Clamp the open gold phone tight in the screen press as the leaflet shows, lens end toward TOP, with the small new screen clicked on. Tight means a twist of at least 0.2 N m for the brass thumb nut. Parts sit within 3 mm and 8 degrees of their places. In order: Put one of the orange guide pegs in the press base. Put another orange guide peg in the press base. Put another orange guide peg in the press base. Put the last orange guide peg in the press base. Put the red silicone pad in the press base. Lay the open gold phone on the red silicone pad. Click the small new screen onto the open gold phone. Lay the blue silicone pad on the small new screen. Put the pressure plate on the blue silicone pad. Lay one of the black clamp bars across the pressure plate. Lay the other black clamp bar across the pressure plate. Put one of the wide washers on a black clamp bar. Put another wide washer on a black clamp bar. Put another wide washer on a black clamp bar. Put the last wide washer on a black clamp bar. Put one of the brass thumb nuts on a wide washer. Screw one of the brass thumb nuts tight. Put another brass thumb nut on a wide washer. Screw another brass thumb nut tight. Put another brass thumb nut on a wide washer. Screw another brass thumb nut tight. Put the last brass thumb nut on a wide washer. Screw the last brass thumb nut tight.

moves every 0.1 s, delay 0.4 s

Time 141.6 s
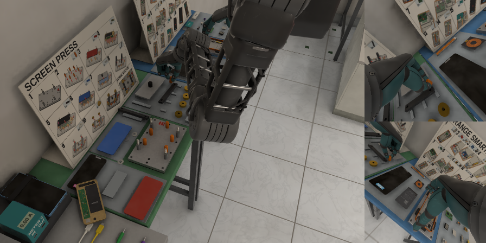C547 R542679527500600500402500521096t515488623i521606624m504606625r487607622e635597478 L494694481500600500584500446000t515465625i516443625m507457570r490460562e522638377

L492488456
L490493447
L491494446
L491494447e496483449
L491495447499500500500
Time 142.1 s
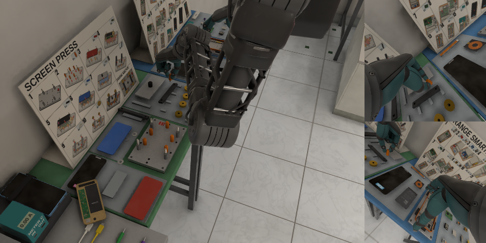C547 R542679528500600500402500521096t515488623i521606624m504606625r487607622e635597478 L494688476500600500584500446000t515465625i516443625m507457568r490459561e521638371

L490494446
L491494447
L491494447
L490495447e498462453
L491495446e497456455
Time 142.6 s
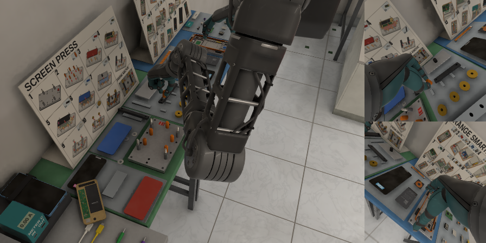C547 R542679527500600500402500521096t515488623i521606624m504606625r487607622e635597478 L489684448500600500584500446000t515465625i516443625m507457568r490459561e520630344

L490494446
L491494447
L491495448
L492500454
L494508462
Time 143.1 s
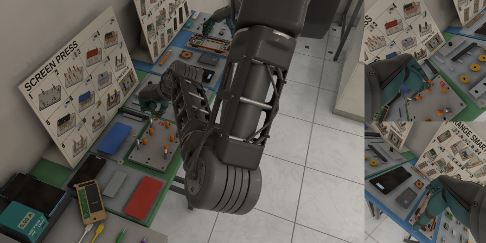C547 R542679527500600500402500521096t515488623i521606624m504606625r487607622e635597478 L485681421500600499584500446000t515465625i516443625m507457568r490459561e520612319

L496521478
L498530490
L500526499
L501515500
L500506500
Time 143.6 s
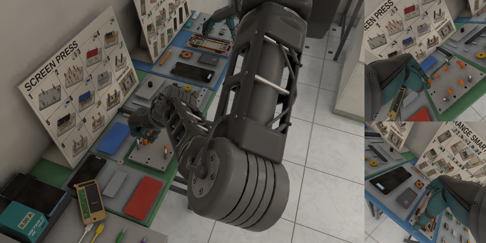C547 R542679527500600500402500521096t515488623i521606624m504606625r487607622e635597478 L481680396500600499584500446000t515465625i516443625m507457568r490459561e521590304

hold
hold
hold
hold
L500500499t501494498i501504499r500500499
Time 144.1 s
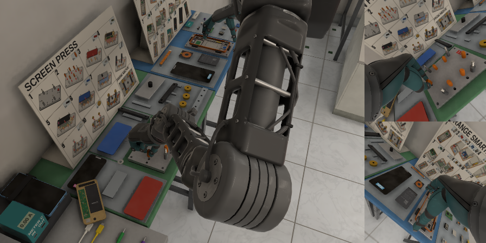C547 R542679527500600500402500521096t515488623i521606624m504606625r487607622e635597478 L480690393500600499584499446000t515465625i516443625m507457568r490459561e522594306

L499501498
L499502498
L499502498
hold
hold
L500502500
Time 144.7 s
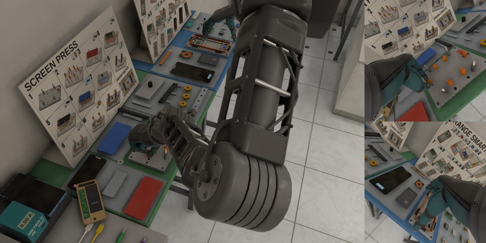C547 R542679527500600500402500521096t515488623i521606624m504606625r487607622e635597478 L480690393500600499584499446000t516464624i517442626m507457568r490459560e522594306

L500504500
L500504500
hold
hold
hold
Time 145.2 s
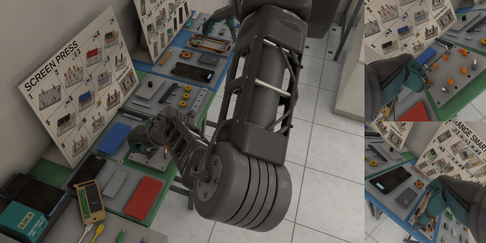C547 R542679527500600500402500521096t515488623i521606624m504606625r487607622e635597478 L480691393500600499584500446000t516464624i517442626m507457568r490459560e523594306

L500503500
L500505500t500497499i500504499
Lt500499500i500501500
Lt500501500i500499500
Lt500503500i500497500
Lt500505500i500495500
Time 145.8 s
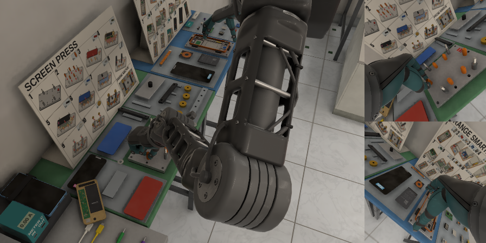C547 R542679527500600500402500521096t515488623i521606624m504606625r487607622e635597478 L480692393500600499584500446000t516464624i517442626m507457568r490459560e523595306

hold
Lt500502500i499496500m500500502r500500502
Lt500501500m500501503r500501504
Lm500501504r500501505
hold
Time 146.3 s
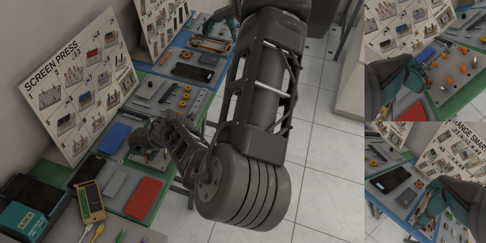C547 R542679527500600500402500521096t515488623i521606624m504606625r487607622e635597478 L480693393500600499584500446004t516467624i516440626m507457568r490459560e523595307

L500499500t500505500i500495499m500500502r500500502
L500491498t500517500i500484499m500499502r500500501
L500484492t500523500i500478500
L499489478500497500500r500500501
L499499465500495500500m499499501
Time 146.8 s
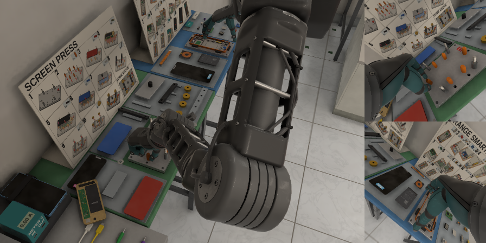C547 R542679527500600500402500521096t515488623i521606624m504606625r487607622e635597478 L480693393500600499584500446008t515470624i516436626m507458571r490460565e523595307

L500505457500494500500
L500506455500493500500m500500501
L499506455501493501500
L500506458501494501500
L500504470500496500500
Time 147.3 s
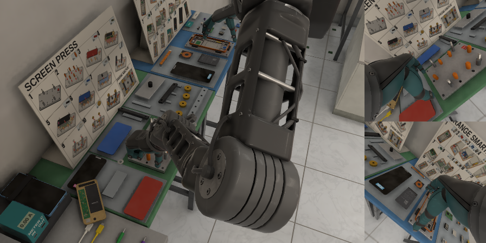C547 R542679527500600500402500521096t515488623i521606624m504606625r487607622e635597478 L480689385500600499586500449042t515492624i516414626m507457573r490460566e523587303

L500502484
L499500495500499500500
L500500497
hold
hold
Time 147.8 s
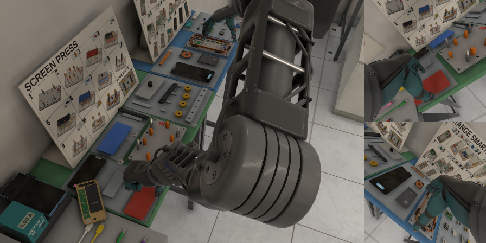C547 R542679527500600500402500521096t515488623i521606624m504606625r487607622e635597478 L480692364499600500591501458044t515494624i516413626m506457574r490460566e523574299

hold
L499507500
L499514499
L499516499
L500513500e500512503
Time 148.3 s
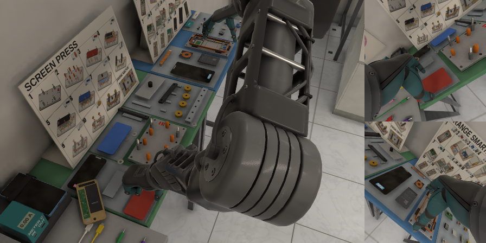C547 R542679527500600500402500521096t515488623i521606624m504606625r487607622e635597478 L480692362499600500591501459044t515494624i516413626m506457574r490460566e523573299

L500507500
hold
hold
L500500500t500494500i500504499
hold
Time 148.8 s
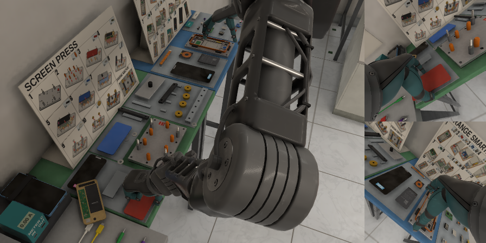C547 R542679527500600500402500521096t515488623i521606624m504606625r487607622e635597478 L479698362499600500591501459044t515494624i516413626m506457574r490460566e524579300

Li500504500
Li500503500
Lt500494500i500508500m500500498r500500498
Lt500489499i500512499m500500497r500500497
Lt500488499m500500497
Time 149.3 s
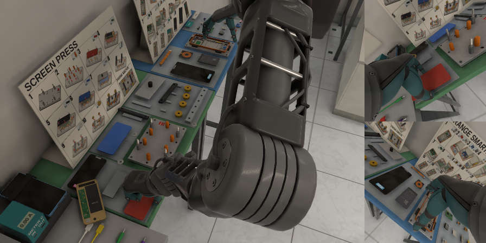C547 R542679527500600500402500521096t515488623i521606624m504606625r487607622e635597478 L479698362499600500591501459037t515489624i516417625m506457574r490460566e524579300

Lt501487499i501512499m500500497r500500497
Lm500500497r500500497
Lt501489499i501511499m500500497
Lt501491499i501509499m500500497r500500497
L500497500t500493500i500507500m500500497
L500480501t500494500i500506500m500500497r500499498
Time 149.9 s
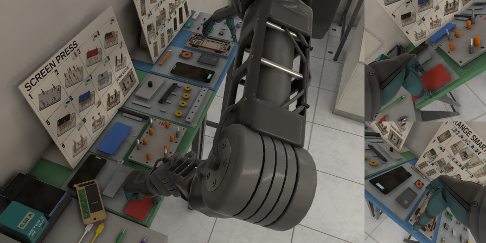C547 R542679527500600500402500521096t515488623i521606624m504606625r487607622e635597478 L479698362499600500591501459034t515487624i515419625m506456571r490460562e524579300

L500464504t500495500i500505500m500499498
L502463515499499500500t500493499i501507499r499498499
L505473529t500490499i501509499
L508485543t500489499i501511499m500500499r500499499
L509492549t501490499i501509499m500500498r500499498
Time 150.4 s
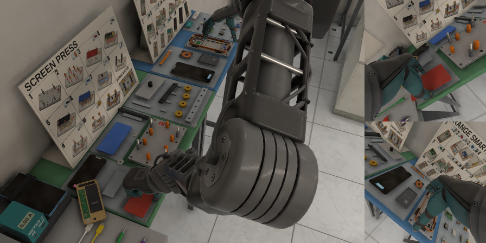C547 R542679527500600500402500521096t515488623i521606624m504606625r487607622e635597478 L479693362499600500591501459035t515488625i515419625m507456566r490459559e523576300

L509495552t501492500i501508500
L509495553501499500500t501493500i501507500r500500499
L509494553t500494500i500506500m500500501r500501501
L509495551t500493499m500500502
L508499545t500490499i500509499m500500501r500500501
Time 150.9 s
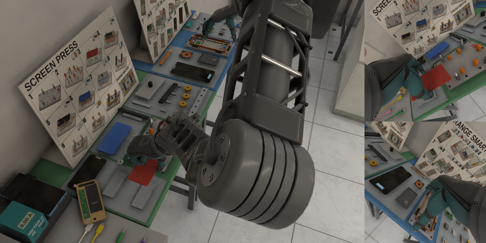C547 R542679527500600500402500521096t515488623i521606624m504606625r487607622e635597478 L482683380499600499592500460035t515488624i515419625m507456564r490457557e523577300

L506506537t501489499i501511499m500500499r500499500e503538524
L504516522r500499499e502526518
L501522508t500491499i501509499
L500518500t500493499i500508499
L500510500i500507500
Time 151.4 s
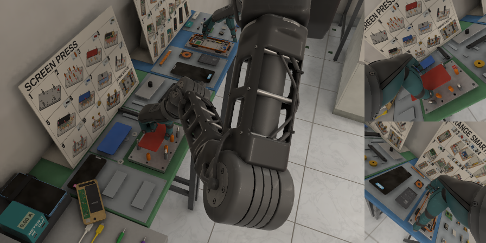C547 R542679527500600500402500521096t515488623i521606624m504606625r487607622e635597478 L487681406499600500592500461035t515487624i515419625m507456565r490458557e526602309

L500504501t500494500i500506500m500500501r500501501
L500502500t500495500i501504500m500500502r500501502
Li501505500m500500503
Lt500492499i501507499
Lt501489499i501510499m500500499
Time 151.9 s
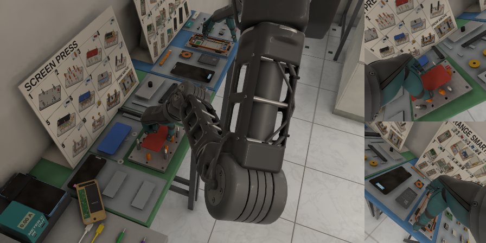C547 R542679527500600500402500521096t515488623i521606624m504606625r487607622e635597478 L487689409499600500592501461035t515488624i515419625m507456563r490457556e527610315

Lt501487499i501512499r500499499
Lt501489499i501511499m500500497r500499498
Lt500491499i500509499
Lt500494500i500507500
L500500499501499500500t500495500i500506500m500500501r500501501
